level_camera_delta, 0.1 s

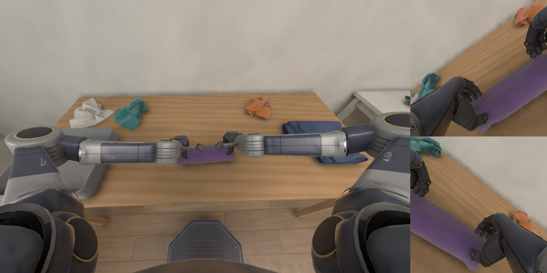R 105 552 362, -10 99 4, -12 -5 99, 38, tips 15 21 124, 21 74 126, 4 74 125, -13 74 122, -27 76 110. L -89 555 343, 9 100 5, 4 4 -100, 38, tips 15 -20 124, 21 -74 125, 4 -74 125, -13 -74 122, -28 -76 110. Base. Head 0 52. Camera 1425, 0 79 62, 100 0 0

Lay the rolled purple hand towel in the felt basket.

R500500501499500499508t500497500i500502500m500502500r500502500l500502500 L499500501499500500508t500503500i500497500m500497500r500497500l500497500 B500500500 E501500
